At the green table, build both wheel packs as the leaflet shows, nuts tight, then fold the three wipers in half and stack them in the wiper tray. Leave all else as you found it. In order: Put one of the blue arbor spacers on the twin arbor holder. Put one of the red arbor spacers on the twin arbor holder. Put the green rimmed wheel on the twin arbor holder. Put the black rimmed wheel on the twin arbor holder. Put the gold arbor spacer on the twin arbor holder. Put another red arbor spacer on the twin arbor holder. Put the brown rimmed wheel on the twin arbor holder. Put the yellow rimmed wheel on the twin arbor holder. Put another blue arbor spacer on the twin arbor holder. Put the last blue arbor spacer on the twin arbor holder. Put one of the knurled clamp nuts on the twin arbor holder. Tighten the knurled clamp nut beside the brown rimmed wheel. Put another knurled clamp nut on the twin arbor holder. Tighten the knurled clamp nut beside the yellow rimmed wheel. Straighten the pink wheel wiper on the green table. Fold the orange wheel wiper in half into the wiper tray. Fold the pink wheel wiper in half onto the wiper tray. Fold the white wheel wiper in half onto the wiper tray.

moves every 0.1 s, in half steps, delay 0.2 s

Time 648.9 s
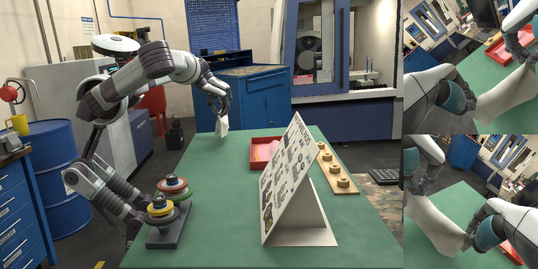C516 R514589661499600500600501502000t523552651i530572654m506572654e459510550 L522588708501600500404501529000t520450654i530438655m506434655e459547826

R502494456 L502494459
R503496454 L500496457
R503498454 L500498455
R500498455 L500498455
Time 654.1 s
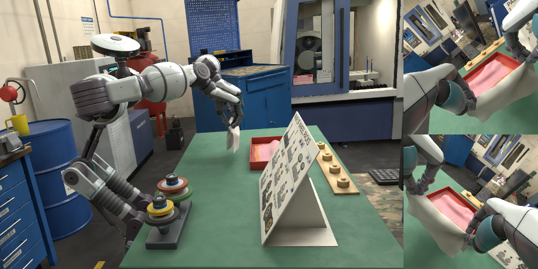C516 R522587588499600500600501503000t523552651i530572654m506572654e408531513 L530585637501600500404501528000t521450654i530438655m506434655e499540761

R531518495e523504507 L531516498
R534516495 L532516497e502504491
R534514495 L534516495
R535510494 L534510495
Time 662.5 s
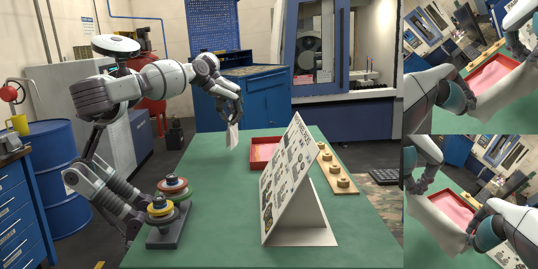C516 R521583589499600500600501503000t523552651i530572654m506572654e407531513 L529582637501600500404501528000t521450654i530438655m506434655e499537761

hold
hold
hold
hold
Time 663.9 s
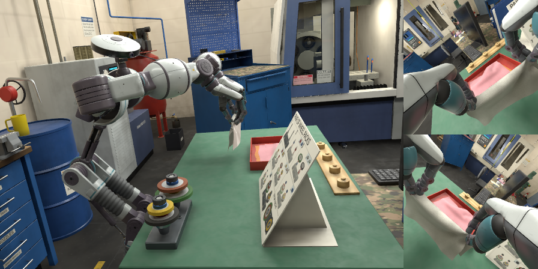C516 R526583588499600500600501503000t523552651i530572654m506572654e410530514 L534581637501600501404501529000t521450654i530438655m506434655e499538760

R549500493 L546498493
R548500492 L548500492
R548500492 L548500492
R548500492e529496512 L549500493
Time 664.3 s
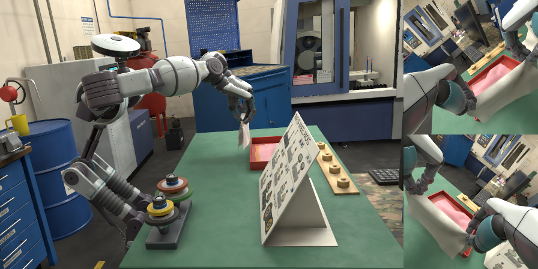C516 R536583587499600500600501503000t523552651i530572654m506572654e417527517 L544581635501600501404501529000t521450654i530438655m506434655e500538758

R548498494e535500515 L548500494
R548500492 L548500494
R549496493 L549498493
R548500492 L549500493e503502481
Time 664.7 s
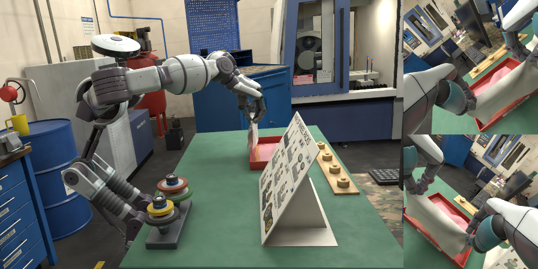C516 R546583585499600500600501503000t523552651i530572654m506572654e424525520 L554581634501600501404501529000t521450654i530438655m506434655e501539754

R548498494 L549500493e502498483
R546500493 L546500493e503500479
R548498494 L548498492e502502480
R548502492 L548500494e502504480
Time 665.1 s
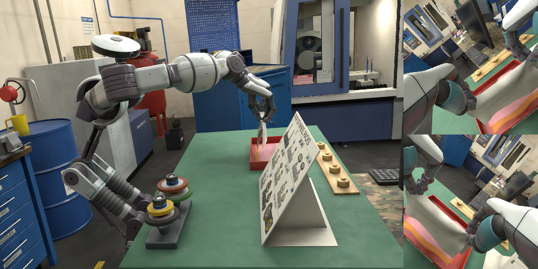C516 R556583584499600500600501503000t523552651i530572654m506572654e431524524 L564581633501600501404500529000t521450654i530438655m506434655e501540750

R549498493 L549498493e501500477
R548500492 L546500493e501502477
R548500492 L546500493e501500474
R546502493 L548500492
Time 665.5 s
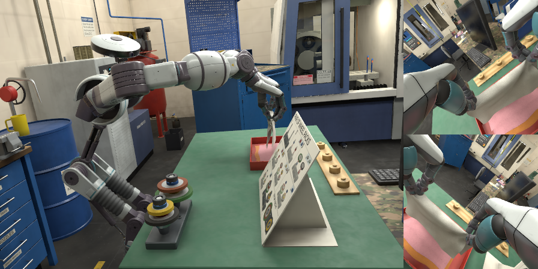C516 R566582582499600500600501503000t523552651i530572654m506572654e438523529 L574581631501600500404501529000t520450654i530438655m506434655e502540744

R548500494 L549502493
R546510493 L545510495
R545512495 L544512493
R539516495 L541516493
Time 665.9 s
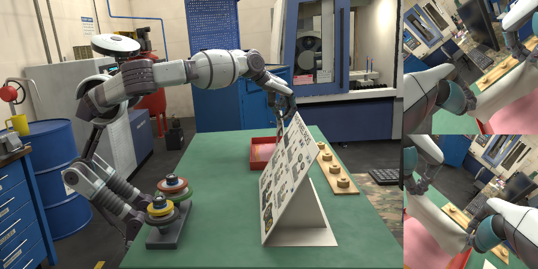C516 R576582581499600500600501503000t523552651i530572654m506572654e446522534 L584581629501600500404500529000t520450654i530438655m506434655e502540738

R532514494 L534516495
R525514496 L524514497
R517508496 L515508498
R510502498 L508504500
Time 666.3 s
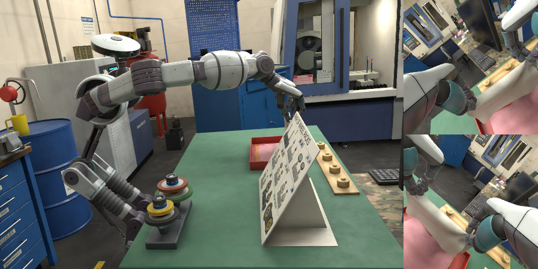C516 R585586580499600500600501503000t523552651i530572654m506572654e452524538 L592584628501600500404500529000t520450654i530438655m506434655e503543732

hold
hold
hold
hold
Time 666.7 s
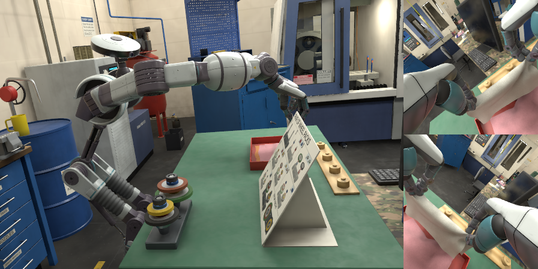C516 R587587579499600500600501503000t523552651i530572654m506572654e454524540 L595585628501600500404501529000t520450654i530438655m506434655e503544730

hold
hold
hold
hold
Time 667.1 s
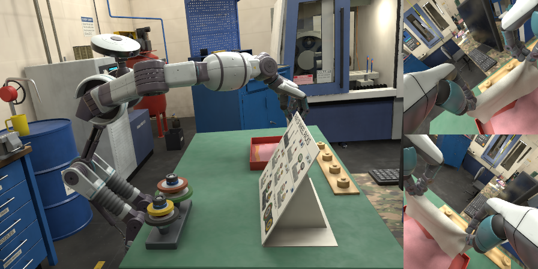C516 R587587579499600500600501503000t523552651i530572654m506572654e454524539 L595585628501600500404501529000t520450654i530438655m506434655e503544730

R497504500 L500504500
R494510500 L497508500
R492514500 L492514500
R490518502 L487518502e499502516
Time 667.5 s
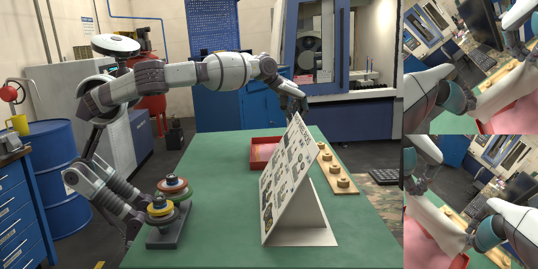C516 R587587579499600500600501503000t523552651i530572654m506572654e454524539 L595585628501600500404501529000t520450654i530438655m506434655e503544730

R485520502 L485520502
R482522502 L482520502
R479520503e486514485 L477520501
R477520501 L478522504
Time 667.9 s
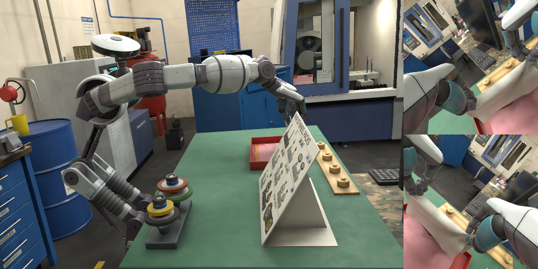C516 R585590580499600500600501503000t523552651i530572654m506572654e452525538 L592589628501600500404501528000t520450654i530438655m506434655e503545733

R476522503 L478522504
R478520504 L478520504
R478520504 L478520504
R479520503 L479520505
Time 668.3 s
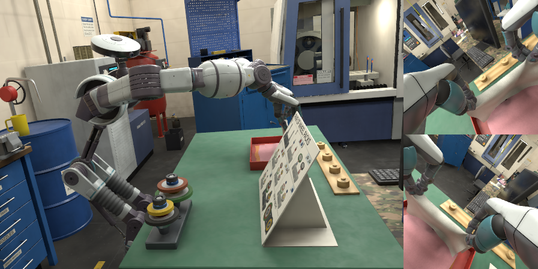C516 R580595580500600500600500503000t523552651i530572654m506572654e449527535 L588593629502600500404501528000t520450654i530438655m506434655e503547737

R479522503 L479522503
R479522503 L479522503e499504513
R479522503 L479522503
R478522504 L479520503
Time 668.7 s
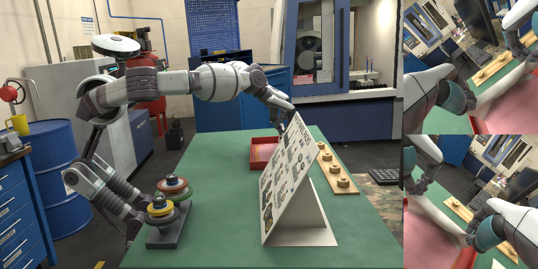C516 R575599581500600500600500503000t523552651i530572654m506572654e446528532 L583598630502600500404501528000t520450654i530438655m506434655e503550740

R478522504 L478524504
R479520503 L479522503
R480520501 L480522504
R479522503 L479520503
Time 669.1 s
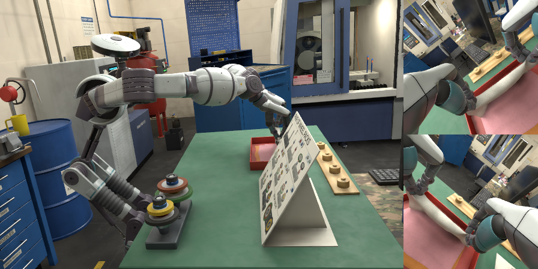C516 R571604582500600500600500503000t523552651i530572654m506572654e444529530 L579602630502600500404501528000t520450654i530438655m506434655e503551743

R479522503 L479520505
R479522503 L479522503
R479522503e488514489 L480524504e498506514
R480522504 L479524503
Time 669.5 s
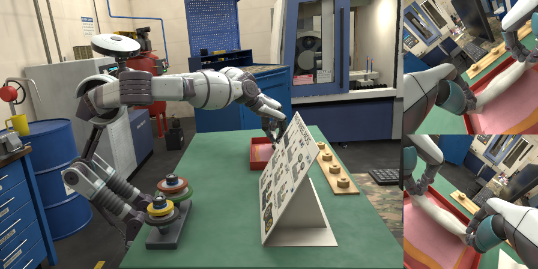C516 R567608582500600500600500503000t523552651i530572654m506572654e441531528 L574606631502600500404501529000t520450654i530438655m506434655e502554746

R479522503 L479520503
R479522503 L479522503
R479524503 L480522504
R480522504 L480522504
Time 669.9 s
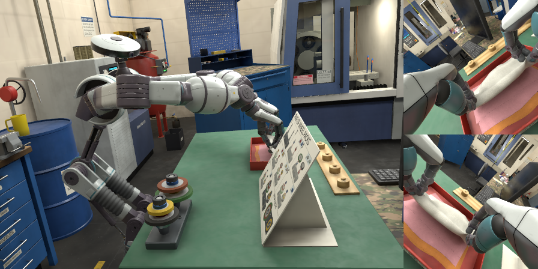C516 R562613583500600500600500503000t523552651i530572654m506572654e439533526 L570611631501600500404501529000t520450654i530438655m506434655e502555748

R482520502 L482520502
R485518502 L485518502
R489514501 L487514502
R492510500 L492510500
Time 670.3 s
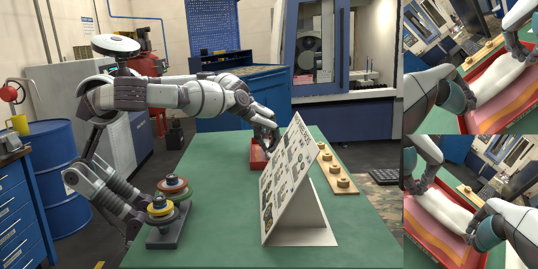C516 R558617583500600500600500503000t523552651i530572654m506572654e436534525 L566616632501600500404501528000t520450654i530438655m506434655e502558750

hold
hold
L500500500
hold
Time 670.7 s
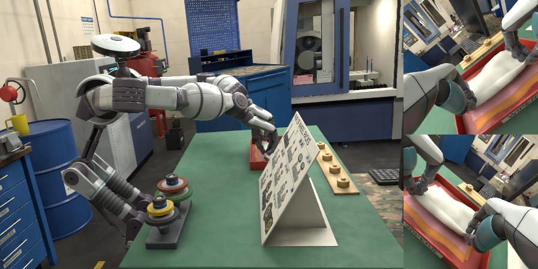C516 R556619584500600500600500503000t523552651i530572654m506572654e436535524 L564618632501600500404501528000t520450654i530438655m506434655e501559751

R499500501 L499500501
R496504502 L496504502
R492508500 L493506502e500498503
R490510499 L490508502e500498503
R492506500t500510497 L492506500t503480493m500507497e499500504
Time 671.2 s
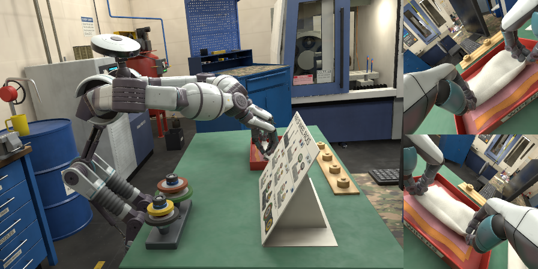C516 R556620584499600500600501503000t523552651i530572654m506572654e436535524 L564618632501600500404501528000t520450654i530438655m506434655e501560751

R493502502t500504498i499495498m500499499 L492506500t502488495i500505498m500502498e499502504
R493502502t499492501i500502500m500504500 L496502502t501503498i500491501m500492499
R494500500t499485502i500507501m500507501 L496500502t501514500i500483501m500486500
R494496500t499484502i500509501m500507501 L494496500t501515501i500484500m500486501
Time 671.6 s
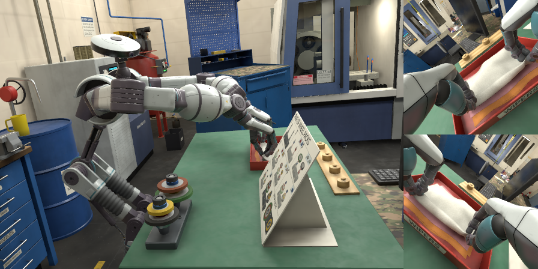C516 R554621584499600500600501503000t522552651i530572654m506573653e434536523 L562620633501600500404501529000t520450653i530437655m506434654e501560752

R493496502 L493496502m500492501
R493496502t500496501 L493494502t500504500i500496499
R494492500 L493492502
R494486500t500499500i500501500m500501500 L494488500t500499500i500501500m500501500
